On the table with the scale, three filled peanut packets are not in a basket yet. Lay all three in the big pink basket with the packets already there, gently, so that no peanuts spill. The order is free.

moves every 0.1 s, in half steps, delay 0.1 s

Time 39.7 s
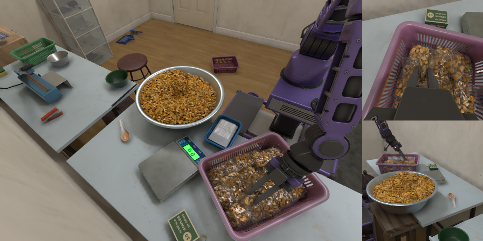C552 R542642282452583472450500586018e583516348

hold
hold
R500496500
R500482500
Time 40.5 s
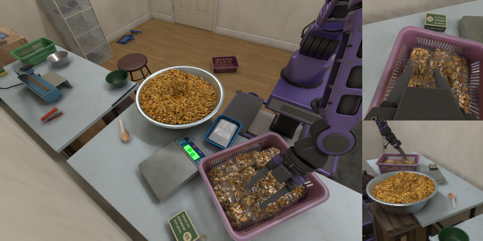C552 R542637282452583472450500586048e583513351

Re463510516
R500490500500500500532e469504519
R501460502e496482532
R505426507
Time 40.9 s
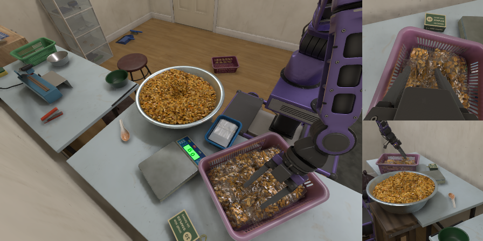C552 R542636282452583472450500587062e576515355

R510410510
R509414513e528460558
R508434512e513474550
R504458509e502486535
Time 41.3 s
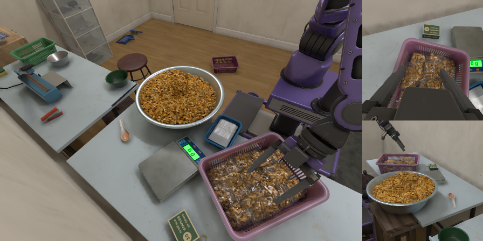C552 R543617284452583472450500587080e582506366

R504480502
R501494502
hold
hold
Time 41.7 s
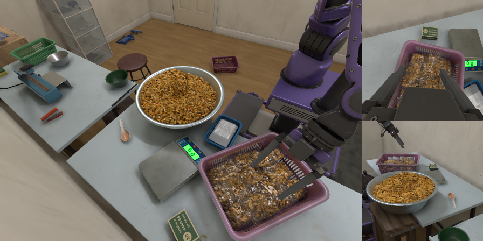C552 R544613285452583472450500587080e583504371

hold
hold
hold
hold
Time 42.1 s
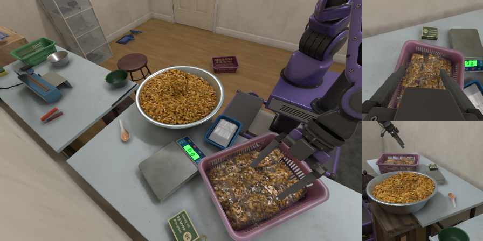C552 R544613285452583472450500587080e583504371

hold
hold
hold
hold
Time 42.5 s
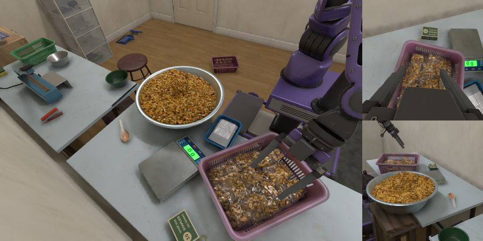C552 R544613285452583472450500587080e583504371

hold
hold
hold
hold
hold
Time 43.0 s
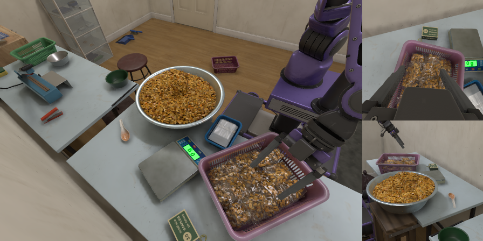C552 R544613285452583472450500587080e583504371

hold
hold
hold
hold
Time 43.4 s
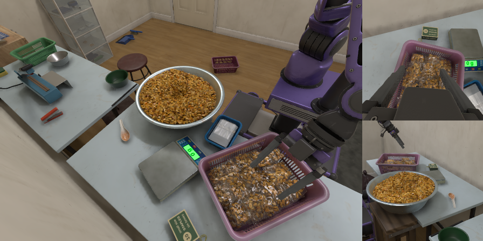C552 R544613285452583472450500587080e583504371

hold
hold
hold
hold
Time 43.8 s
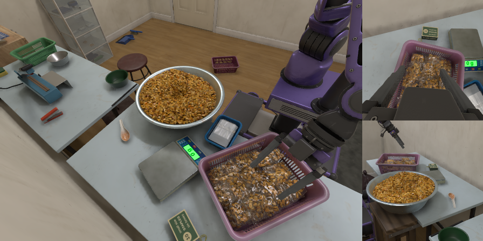C552 R544613285452583472450500587080e583504371

hold
hold
hold
hold
hold
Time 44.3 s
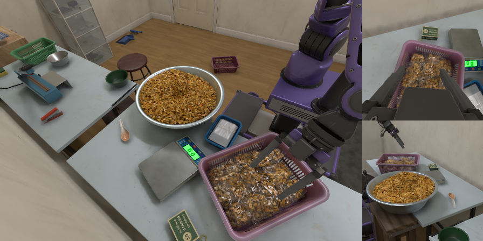C552 R544613285452583472450500587080e583504371

hold
hold
hold
hold
hold
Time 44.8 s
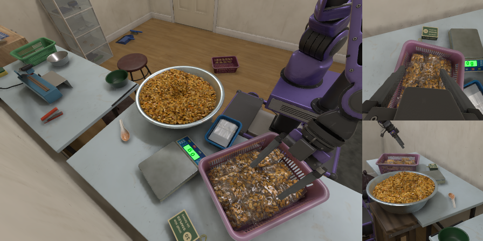C552 R544613285452583472450500587080e583504371

hold
hold
hold
hold
hold
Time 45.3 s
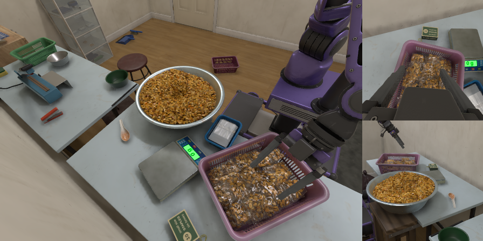C552 R544613285452583472450500587080e583504371

hold
hold
hold
hold
hold
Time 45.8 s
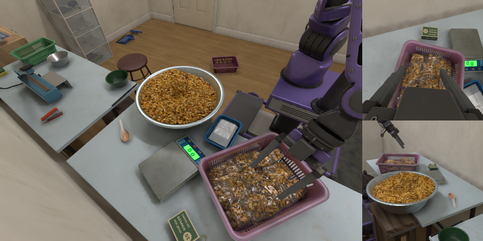C552 R544613285452583472450500587080e583504371

hold
hold
hold
hold
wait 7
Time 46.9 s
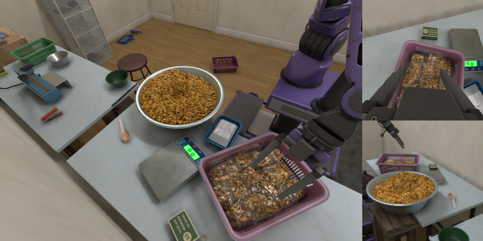C552 R544613285452583472450500587080e583504371

hold
hold
hold
hold
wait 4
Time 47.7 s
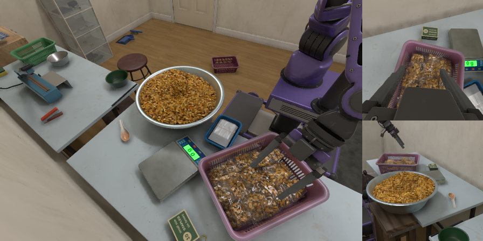C552 R544613285452583472450500587080e583504371

hold
hold
hold
hold
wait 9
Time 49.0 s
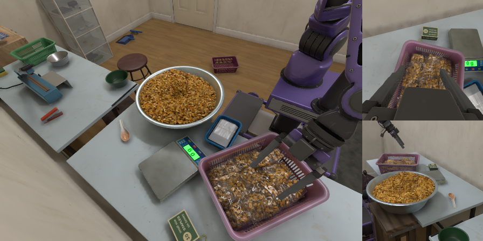C552 R544613285452583472450500587080e583504371

hold
hold
hold
hold
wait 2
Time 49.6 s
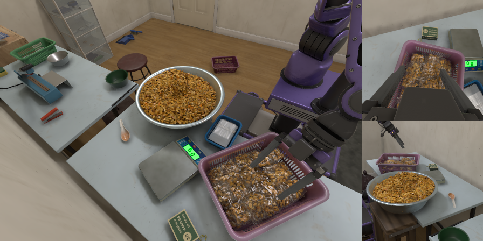C552 R544613285452583472450500587080e583504371

hold
hold
hold
hold
hold
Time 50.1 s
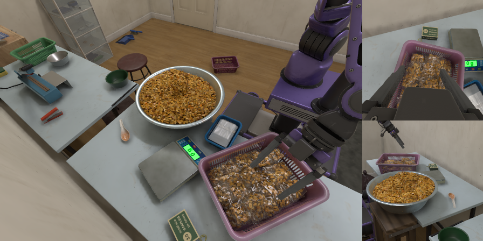C552 R544613285452583472450500587080e583504371

hold
hold
hold
hold
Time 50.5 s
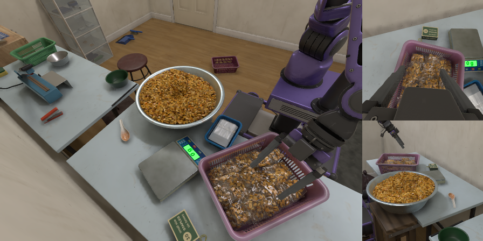C552 R544613285452583472450500587080e583504371

hold
hold
hold
hold
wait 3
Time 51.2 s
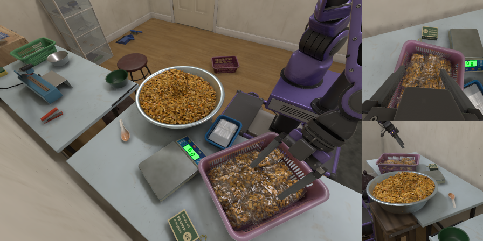C552 R544613285452583472450500587080e583504371

hold
hold
hold
hold
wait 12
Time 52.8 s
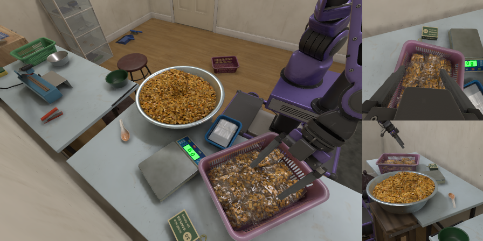C552 R544613285452583472450500587080e583504371

hold
hold
hold
hold
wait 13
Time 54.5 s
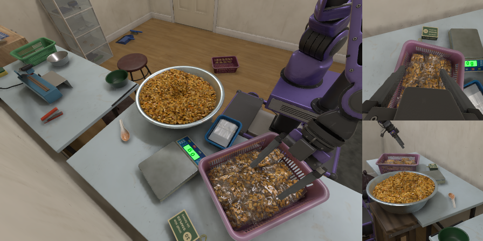C552 R544613285452583472450500587080e583504371

hold
hold
hold
hold
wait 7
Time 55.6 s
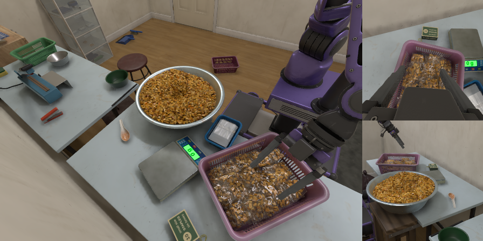C552 R544613285452583472450500587080e583504371

hold
hold
hold
hold
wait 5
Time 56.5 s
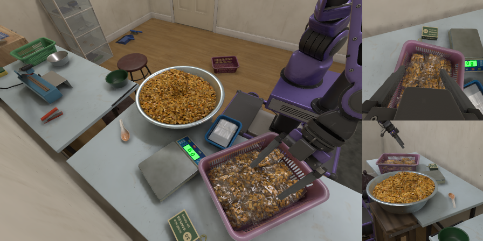C552 R544613285452583472450500587080e583504371

hold
hold
hold
hold
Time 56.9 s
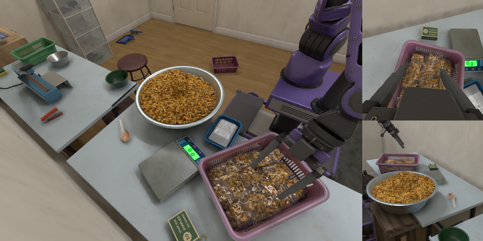C552 R544613285452583472450500587080e583504371

hold
hold
hold
hold
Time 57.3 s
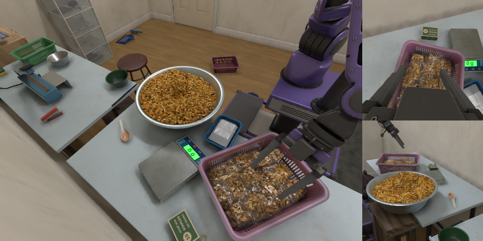C552 R544613285452583472450500587080e583504371

hold
hold
hold
hold
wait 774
done
